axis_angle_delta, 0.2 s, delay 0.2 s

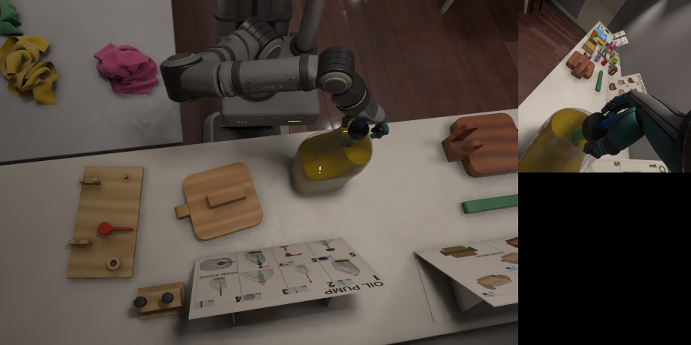R 325 214 323, -1 -1 -100, 28 96 -1, 54, tips 13 6 105, 18 72 106, 3 72 106. Base. Camera 685 -77 1020, -35 8 -93, 6 100 6

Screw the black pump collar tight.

position: -0.1 0.0 -0.1; rotation: 0.01 0.00 1.00 52.9; gripper: 5.3; thumb: 0.0 0.0 0.0; index: 0.0 0.1 0.0; middle: 0.0 0.0 0.0
base: 0.0 0.0 0.0
